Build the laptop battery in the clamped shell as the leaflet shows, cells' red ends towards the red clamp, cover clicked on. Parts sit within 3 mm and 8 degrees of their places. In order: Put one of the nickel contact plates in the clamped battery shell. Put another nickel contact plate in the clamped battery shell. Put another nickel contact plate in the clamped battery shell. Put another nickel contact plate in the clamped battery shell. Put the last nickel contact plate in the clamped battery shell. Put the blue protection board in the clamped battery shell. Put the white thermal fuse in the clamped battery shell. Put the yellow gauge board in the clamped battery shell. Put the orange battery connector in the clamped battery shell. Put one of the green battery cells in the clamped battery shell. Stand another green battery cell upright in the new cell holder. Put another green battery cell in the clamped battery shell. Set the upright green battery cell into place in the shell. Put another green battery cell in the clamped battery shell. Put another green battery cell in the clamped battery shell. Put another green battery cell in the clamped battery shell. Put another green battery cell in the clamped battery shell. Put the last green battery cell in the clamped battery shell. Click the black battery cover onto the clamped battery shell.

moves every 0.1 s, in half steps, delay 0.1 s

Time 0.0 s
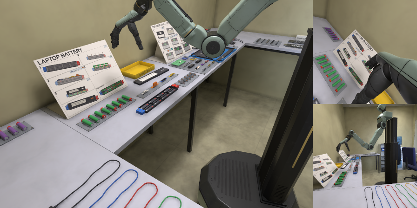C533 R466573491500600500404500529115t519487648i527625649m505626650r484626645e563567469

hold
B500500501
B499500505
B498500510
B497500515
B496500519
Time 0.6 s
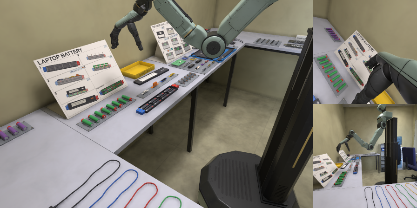C533 R466573488500600500404500528115t519487648i527625649m505626650r484626645e563567468

B494500524
R499500498 B493500528
B493500532
B492500536
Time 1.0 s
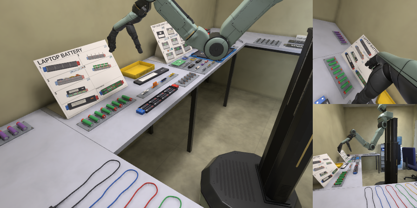C533 R466573475500600500402500521115t519487648i527625649m505626650r484626645e564567461

B491500541
B490500545
R501498498 B490499548
B489499551
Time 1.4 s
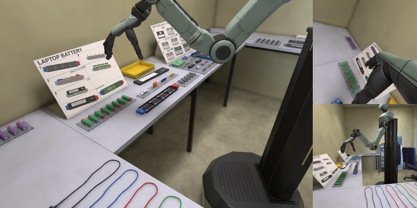C533 R467573452500600500400500509115t519487648i527625649m505626650r484626645e567567451

B488499553
B487499556
B487499559
R502500500 B486499562
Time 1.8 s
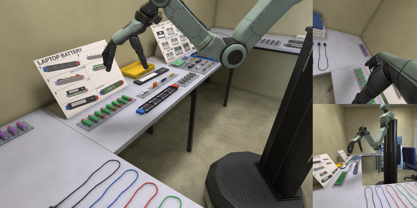C533 R473573426500600500400500494115t519487648i527625649m505626650r484626645e572567437

B486499563
B485499565
B485499566
B485499568
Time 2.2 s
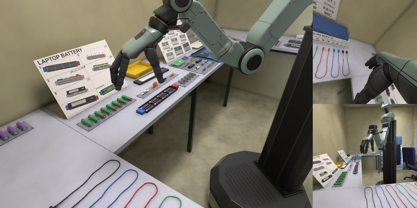C533 R489573388500600500404500472115t519487648i527625649m505626650r484626645e582567423

B485499568
B485499569
B485499569
B485499568
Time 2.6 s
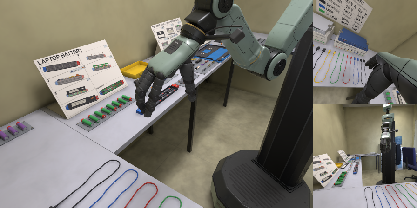C533 R512573356500600500412500452115t519487648i527625649m505626650r484626645e595567410

B485499568
B485499567
B485499566
B486499564
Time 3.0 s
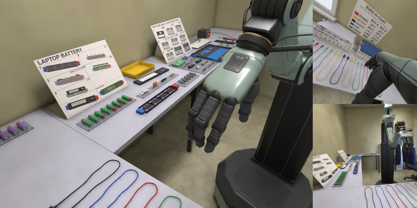C533 R541573330500600500424500435115t519487648i527625649m505626650r484626645e611567400

B486499563
B486499561
B487499558
B488499555
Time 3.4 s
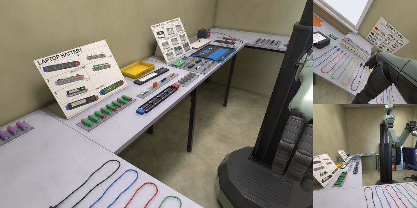C533 R573573311500600500439500421115t519487648i527625649m505626650r484626645e627567394

B489499552
B489499549
B490499545
B491499542
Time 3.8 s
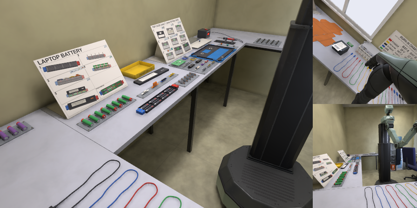C533 R601573301500600500453500412115t519487648i527625649m505626650r484626645e641567392

R498500501 B492499538
B492499534
B493499530
B494499525
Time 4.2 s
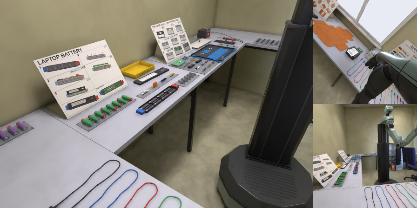C533 R623573297500600500464500407115t519487648i527625649m505626650r484626645e652567392

B496499521
R497500499 B497499517
R496500500 B497499513
B498499508
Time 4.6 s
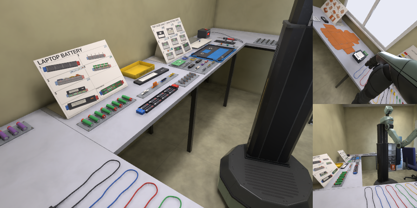C533 R635573295500600500470500405115t519487648i527625649m505626650r484626645e658567392

hold
R500500500 B502499498
B506499491
B510499485
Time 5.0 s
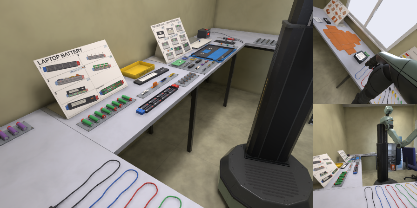C533 R637573296500600500471500404115t519487648i527625649m505626650r484626645e658567392

B514499481
B518499477
R497500499 B521499472
B524499467
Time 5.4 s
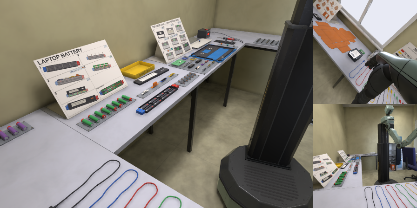C533 R622573293500600500464500407115t519487648i527625649m505626650r484626645e651567388

B527499461
B531499457
B533498453
R497502500 B535498448
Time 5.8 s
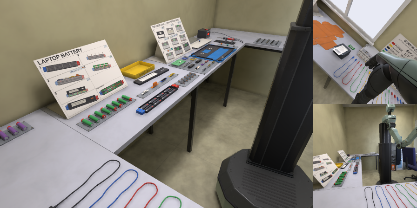C533 R595573291500600500452500412115t519487648i527625649m505626650r484626645e636567381

B538498446
B540498443
B541498439
R499500501 B541498438
